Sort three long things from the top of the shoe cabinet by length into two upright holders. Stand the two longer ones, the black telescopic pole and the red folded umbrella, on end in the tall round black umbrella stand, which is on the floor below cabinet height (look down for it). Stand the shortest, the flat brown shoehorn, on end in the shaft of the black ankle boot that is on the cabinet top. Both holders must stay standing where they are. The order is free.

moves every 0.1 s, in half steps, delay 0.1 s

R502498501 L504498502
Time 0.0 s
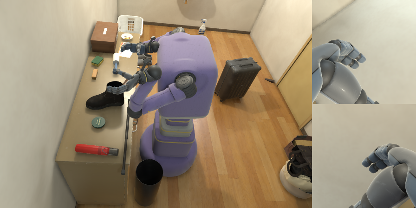C548 R488694519467486406406500533083t517489604i526592607m507592607e503746605 L476665427401487508512476596083t517511604i526408607m507408607e502738445

R502494501 L504492502e499498513
R504482500e503486503 L504482502e494488532
R505470502e506472505 L505470502e495474546
R505460502e509460509 L506460501e499462550
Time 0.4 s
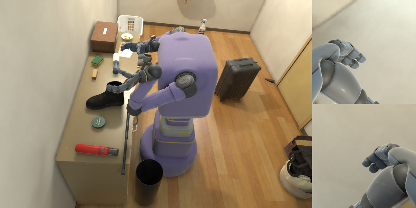C548 R489691519467486406406500533083t517489604i526592607m507592607e503744605 L476662427401487509512476596083t517511604i526408607m507408607e501736448

R505450502499500502500e509452509 L506448501e500452548
R504444502e508450506 L504444502e500446544
R502452501e508452506 L502452501e505454537
R502458501e509456509 L502458501e508462530
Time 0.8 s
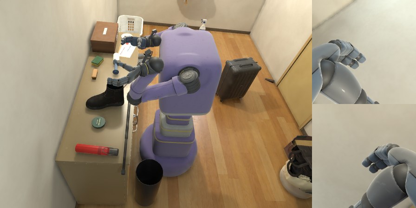C548 R489680519468486406406499533083t517489604i526592607m507592607e505734606 L477651427401486509512476596083t517511604i526408607m507408607e500725458

R502460501e509458509 L502460501e509464528
R502458501e510458507 L502458501e509462528
R502458501e510460507 L502458501e509460528
R502458501e512466503 L502458501e510460526
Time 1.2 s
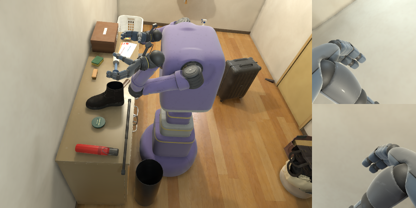C548 R489672519468486406406499533083t517489604i526592607m507592607e507724607 L476642427401486509512476596083t517511604i526408607m507408607e502715464

R502458501e515474496 L502458501e507458527
R504458502e516478494 L502458501e507460527
R502460501e514472498 L501460503e508460526
R502462501e512464503 L502462501e509460528
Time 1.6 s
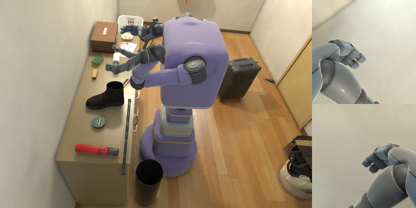C548 R489663519468486406406499533083t517489604i526592607m507592607e510718607 L476634427401486509512476596083t517511604i526408607m507408607e503705470

R502462501e508462506 L502462501e509456533
R502466501501500498500e510464507 L502466501e510460535
R501478503e511472509 L502476501e510468535
R502490501e507488508 L502490501e507482529
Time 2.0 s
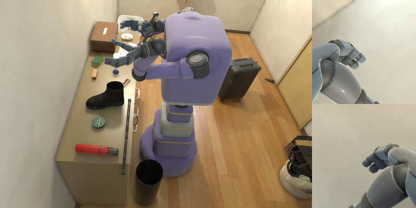C548 R489655519468486406406500533083t517489604i526592607m507592607e512710607 L476626427401486509512476596083t517511604i526408607m507408607e505695476

Le503494519
hold
hold
hold
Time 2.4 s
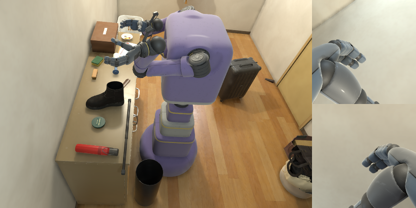C548 R488655519467487406406500533083t517489604i526592607m507592607e513708608 L475626427401486509512476596083t517511604i526408607m507408607e506693481

L506522496502500501500t500495501i500506500m500506500e511536481
L506552492504500502500t500489501i500512500m500512500e526576461
L505580485505502502500i500512500m500512500e546606451
L506594481505502502500i500505500m500505500e569620448
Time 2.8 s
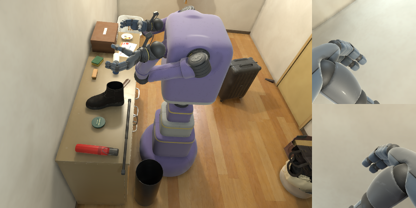C548 R489655519467486406406500533083t517489604i526592607m507592607e513708608 L476634425401485508512474596072t517504606i526416607m507416607e509701476

L505602478504502500500t500496500i500504500m500504500e591622444
L505604478503502499500t500493501i500505500e609614444
L505604478503502499500t500498500i500503500e623602446
L503604479502502496500t500494500i500503500e634582446
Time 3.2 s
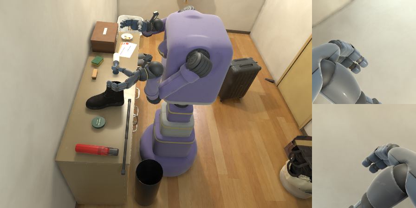C548 R489655519467487406406500533083t517489604i526592607m507592607e513708608 L476655421402485509513471595062t517498606i526421607m507421607e528727464

L501604478501502494500t500501500i500500499e638564446
L502604477501502494500t500502500i500499500e637544448
L502606477499504493500i500499500e633528448
L504604477499504493500e623512446
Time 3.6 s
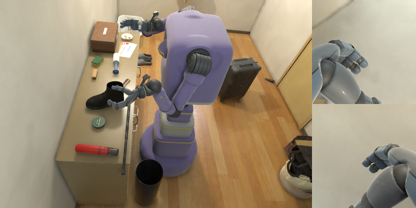C548 R489655519467487406406500533083t517489604i526592607m507592607e513708608 L476681416401489511514470594059t517497606i526422607m507422607e558741453

L503604479498502490500e603502461
L503604479496502489500e577498489
L505604480496504489500e559500505
L505604480497504488500e546498505
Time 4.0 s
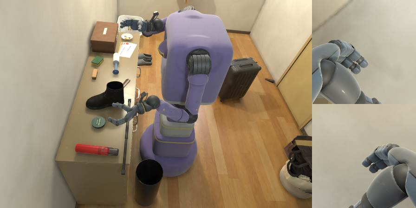C548 R489655519467487406406500533083t517489604i526592607m507592607e513708608 L476706411401497514514471595060t517497606i526422607m507422607e581743445

L505604480496502485500e537496501
L506604481494502484500e530494496
L510602483491504481500e522498499
L511600485490504478500e515498500
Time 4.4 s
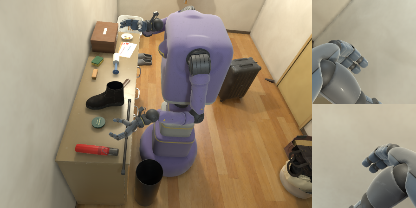C548 R488655519467487406406500533083t517489604i526592607m507592607e513708608 L476727407401506516513472595060t517497606i526422607m507422607e590742445

L514598489488504473500e514496493
L516590494486504467500e510494487
L518574499484504467500e508494488
L520554505482502466500e506496492
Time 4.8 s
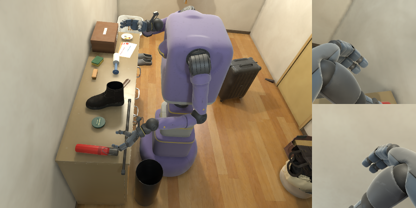C548 R488655519467487406406500533083t517489604i526592607m507592607e513708608 L479752404407531517511480597060t517497606i526422607m507422607e594741444

L519538511482502466500
L517528512482502468500
L514526513482502468500
L512526512481500469500
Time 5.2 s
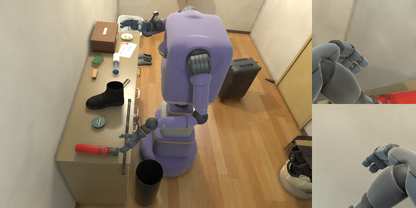C548 R489655519467487406406500533083t517489604i526592607m507592607e513708608 L483762406418556513509491599060t517497606i526422607m507422607e595740443

L507526510485500476500
L504522506490500482500
L503512503493500490500
hold
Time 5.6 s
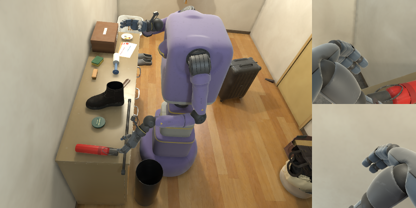C548 R488655519467487406406500533083t517489604i526592607m507592607e513708608 L484768407428569506508500600060t517498606i526422607m507422607e593741444

hold
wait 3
L502494501
hold
L504496502
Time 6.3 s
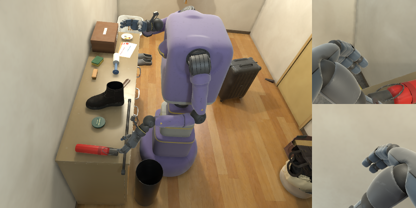C548 R489655519467487406406500533083t517489604i526592607m507592607e513708608 L484768407429570506508500600060t517498606i526422607m507422607e592741444

hold
hold
L489512504
L478530505e473506507
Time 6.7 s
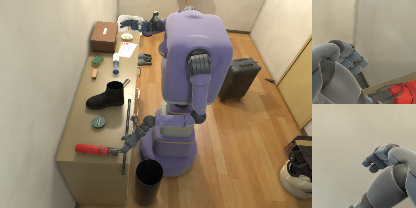C548 R489655519467487406406500533083t517489604i526592607m507592607e513708608 L485768407429570506508500600060t517498606i526422607m507422607e593741444

R501498503 L471540507502498501500e465508509
L469542506
L471540507
L475538506
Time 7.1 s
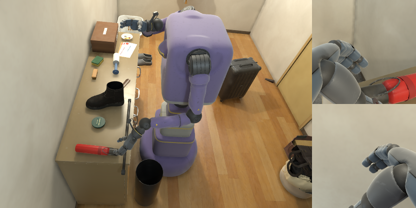C548 R488655519467487406406500533083t517489604i526592607m507592607e513708608 L478776408428570506507500600060t517498606i526422607m507422607e586743446

L486534502e476502505
L497528501e487498494
L502524501e494498493
L504520502e494498493
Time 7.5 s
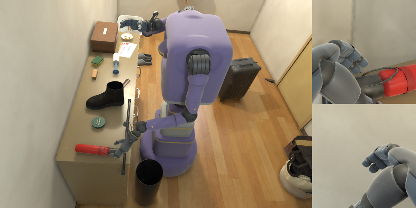C548 R488655519467487406406500533083t517489604i526592607m507592607e513708608 L475784409428570506508500600060t517498606i526422607m507422607e581743448

L504512502
hold
hold
hold
